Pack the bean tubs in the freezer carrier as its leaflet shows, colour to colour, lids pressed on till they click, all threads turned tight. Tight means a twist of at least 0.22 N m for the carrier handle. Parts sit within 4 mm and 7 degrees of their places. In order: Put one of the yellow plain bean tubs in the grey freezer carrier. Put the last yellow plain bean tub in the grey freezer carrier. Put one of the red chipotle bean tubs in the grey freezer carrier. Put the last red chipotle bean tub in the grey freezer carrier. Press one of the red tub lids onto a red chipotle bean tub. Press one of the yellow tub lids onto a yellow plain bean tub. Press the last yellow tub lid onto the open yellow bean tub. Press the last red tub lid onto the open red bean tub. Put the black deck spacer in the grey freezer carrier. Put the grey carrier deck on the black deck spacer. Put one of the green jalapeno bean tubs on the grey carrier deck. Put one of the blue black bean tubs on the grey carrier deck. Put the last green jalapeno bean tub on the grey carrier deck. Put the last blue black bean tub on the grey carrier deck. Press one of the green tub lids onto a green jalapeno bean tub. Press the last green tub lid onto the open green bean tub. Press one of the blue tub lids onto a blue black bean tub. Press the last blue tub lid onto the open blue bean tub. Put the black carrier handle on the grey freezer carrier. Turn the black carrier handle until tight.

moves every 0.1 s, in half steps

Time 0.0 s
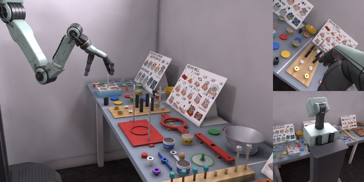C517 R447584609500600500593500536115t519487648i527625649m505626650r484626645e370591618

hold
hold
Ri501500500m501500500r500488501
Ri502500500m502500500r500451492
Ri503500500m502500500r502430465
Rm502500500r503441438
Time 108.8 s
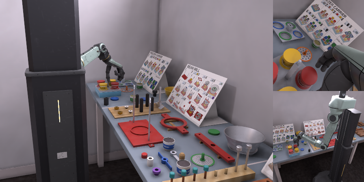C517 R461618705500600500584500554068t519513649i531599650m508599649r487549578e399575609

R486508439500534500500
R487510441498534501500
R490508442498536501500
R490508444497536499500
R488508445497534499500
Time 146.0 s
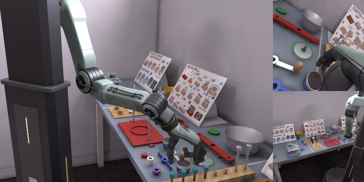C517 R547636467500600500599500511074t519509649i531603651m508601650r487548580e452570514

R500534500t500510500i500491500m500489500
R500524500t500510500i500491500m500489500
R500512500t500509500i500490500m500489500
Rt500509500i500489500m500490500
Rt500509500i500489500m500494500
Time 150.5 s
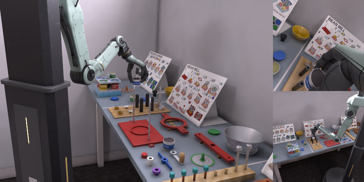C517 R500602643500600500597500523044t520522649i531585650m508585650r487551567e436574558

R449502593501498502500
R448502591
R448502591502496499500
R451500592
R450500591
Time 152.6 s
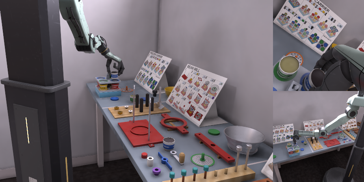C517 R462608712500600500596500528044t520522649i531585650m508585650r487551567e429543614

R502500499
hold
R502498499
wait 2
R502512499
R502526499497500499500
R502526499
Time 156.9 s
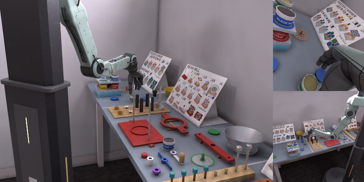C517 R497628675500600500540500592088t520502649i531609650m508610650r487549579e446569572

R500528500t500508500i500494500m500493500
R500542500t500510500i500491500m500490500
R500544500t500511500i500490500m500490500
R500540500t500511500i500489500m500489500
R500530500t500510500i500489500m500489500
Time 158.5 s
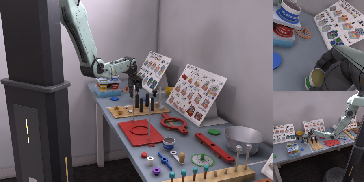C517 R496631675500600500536500593044t520523649i531586650m508586650r487549573e446569571

R452426509498474501500r500501497
R432432512498472501500
R414446514500470500500r500501497
R405458520500468500500
R401464527499466503500
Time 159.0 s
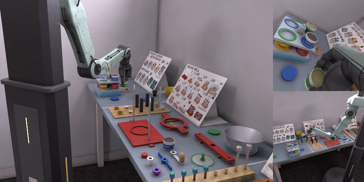C517 R477615678501600500510500599044t520523649i531586650m508586650r487551569e441570571

R405468539499466503500r500501499
R410474550499466503500
R414480561499466503500
R421484569501468502500
R430486570501472502500
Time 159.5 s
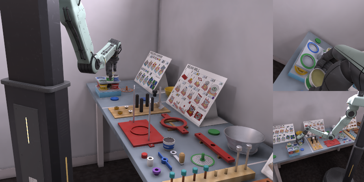C517 R453609692501600500479501598044t520523649i531586650m508586650r487551568e439565583

R440488564501476502500
R453494551501482502500
R466502536503488501500
R480504522503492501500
hold
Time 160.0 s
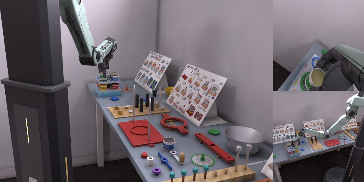C517 R442608705500600499464501593044t520523649i531586650m508586650r487551568e438558595

hold
hold
R500500500
R500506500
R500520500
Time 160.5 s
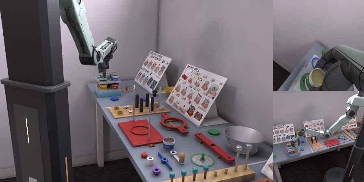C517 R442609705500600500463500593044t520523649i531586650m508586650r487551568e438558595

R501526502
R501524502
R500514500500500500500
R499506498
hold
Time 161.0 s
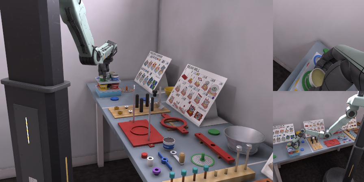C517 R442614705500600500463500593044t520523649i531586650m508586650r487551568e438558595

hold
R500500500t500507499i500496499m500497499
Rt500499500i500499500m500499500
Ri500501500m500501500
hold
Rt501500500i500502500m500502500
R500496500t500499500
R500484500t500495500i500505500m500506500r500500501
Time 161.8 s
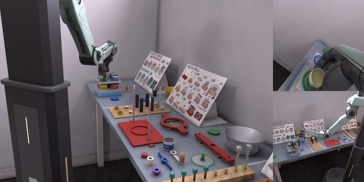C517 R442614705500600500463500593048t520521649i531588650m508588650r487551568e438558595

R501470497t500493500i500509500m500509500r500498505
R507454491500502500500t500491500i500511500m500511500r500499506
R516446479500506500500t500490500i500511500m500510500r500499506
R535460455498508501500t500489500i500511500m500510500r500499506
R554480432498508501500t500490500i500510500m500510500r500498505
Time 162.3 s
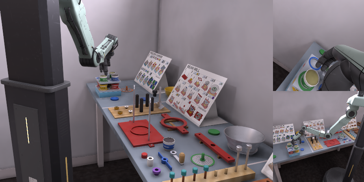C517 R446603700500600500467500594076t520508649i531603650m509603650r487550576e439560591

R565492421498508501500t500495500r500499504
R568496418498510501500
R567496416498510501500
R566496417497510499500
R566498417497512499500
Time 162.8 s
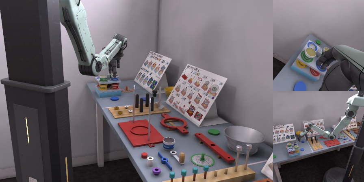C517 R464600678500600500476500597088t520502649i531609650m509610650r487549580e442568575

R568498418498512501500
R568498418498510501500
R567498416497510499500
R567498416497512499500
R567496416497512499500
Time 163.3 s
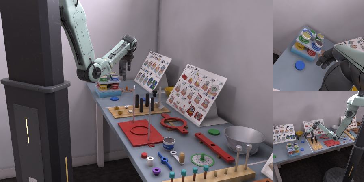C517 R482599655499600500487499599088t520502649i531609650m509610650r487549580e443572561

R567498416497512499500
R565500415498514501500
R562500414498514501500
R559502411497512499500
R556502407497512499500
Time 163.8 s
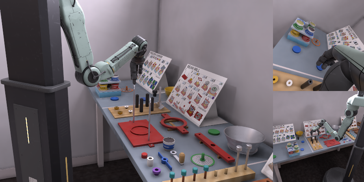C517 R499599631500600501499499600088t520502649i531609650m509610650r487549580e443574551

R553504406497514499500
R551506405497514499500
R548508404498512501500
R544510403498512501500
R540512400497514499500
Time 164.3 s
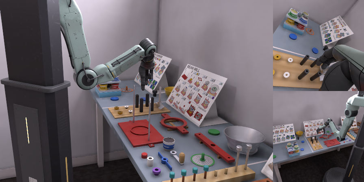C517 R513600605499600501511499599088t520502649i531609650m509610650r487549580e441575544

R536512400497514499500
R533512399497512499500
R532514399498512501500
R529516398498512501500
R528516396497512499500
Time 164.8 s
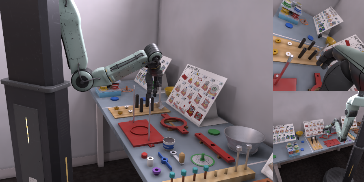C517 R522604578500600501523499597088t520502649i531609650m509610650r487549580e439576539

R528516396497512499500
R529516398496512501500
R529516398496512501500
R529516398497512499500
R529516398497512499500
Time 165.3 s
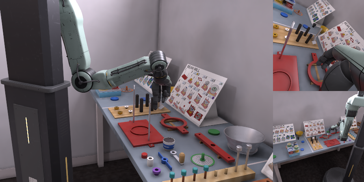C517 R529608550500600501534499594088t520502649i531609650m509610650r487549580e443575534

R528514396498512501500
R526516397498510501500
R527524399497510499500
R527534405497510499500
R520550425498510501500
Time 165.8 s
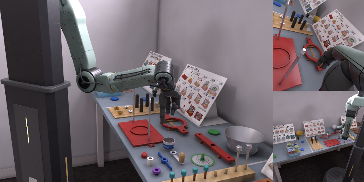C517 R536613525500600501542499591088t520502649i531609650m509610650r487549580e451573526

R515562448496508499500
R507562472496506499500
R502552489497506499500
R501532496
hold
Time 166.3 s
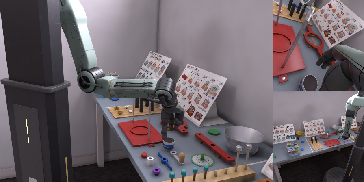C517 R539628515500600500548500588088t520502649i531609650m509610650r487549580e452572524

hold
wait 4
R498500501
hold
hold
hold
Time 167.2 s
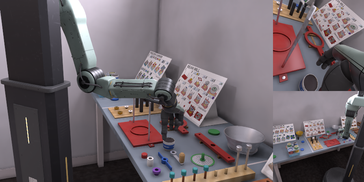C517 R539628515500600500548500588088t520502649i531609650m509610650r487549580e452572524

R500518500t500503500i500499500m500497500
R500538500t500507500i500495500m500493500
R500544500t500510500i500492500m500490500
R500542500t500511500i500490500m500489500
R500534500t500511500i500490500m500489500
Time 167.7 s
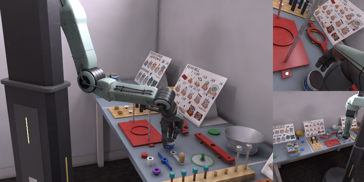C517 R539637515500600500548500588069t520512649i531601650m508600650r487549580e452572524

R500526500t500510500i500490500m500489500
Rt500509500i500490500m500489500
R500504500t500509500i500489500m500489500
Rt500509500i500489500m500494500
R498500501t499497499i500493499m500500499
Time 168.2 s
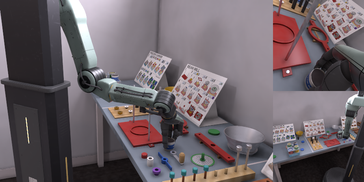C517 R539640515500600500548500588045t520522649i531586651m509587651r487549580e452572524

Rt500503499i499498499m500497499
R500498500t501509498i499497498m499494498r500500497
R502486499t502516498i499496499m499493498r500500496
R501470504i499495499
R499462522500502500500i499494499m500493498r500500497
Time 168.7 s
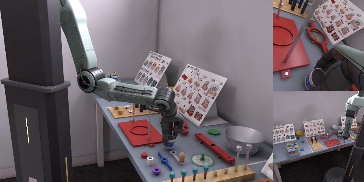C517 R539636515500600500549500587044t520523649i531586650m508586650r487549576e452572524

R500456540500506500500t500513498r500500497
R503452561500508500500r500500497
R502448576503508501500r500501497
R500444583503510501500r500501497
R496442584500512500500
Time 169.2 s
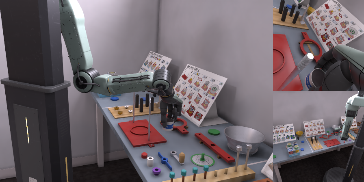C517 R539622534500600499556501583044t520523649i530586650m508586650r487550571e446575531

R488442583500512500500r500501497
R481442581502512499500
R471442579502512499500
R466442576502512499500r500501499
R463440575503512501500
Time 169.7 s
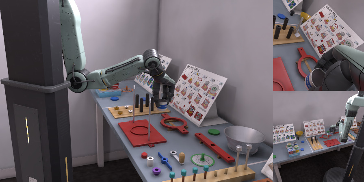C517 R532605556500600499566501576044t520523649i530586650m508586650r487551568e436576536

R460442572503512501500
R457446569502510499500
R459448564502508499500
R463456552501506502500
R470466541501506502500
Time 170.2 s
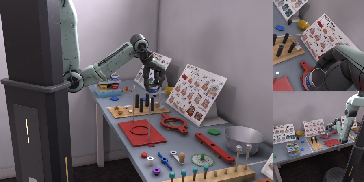C517 R521592573500600499572500569044t520523649i530586650m508586650r487551568e429577538

R485482523
hold
R500500500
hold
Rt499513498i500494499
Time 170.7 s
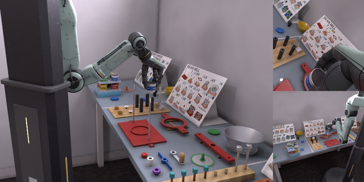C517 R520590575500600500573500569044t520523649i530586650m508586650r487551568e429577538

B503500505
B507500513
B512500524
B516501533
R499500504 B521501542
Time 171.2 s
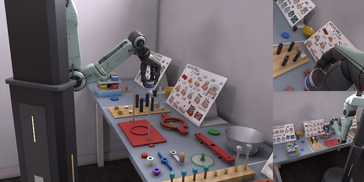C517 R517590589500600500567500575044t519523649i531585650m508586650r487551568e429577543

B524501548
B527501554
B530502559
B531502562
R499500503 B532502562
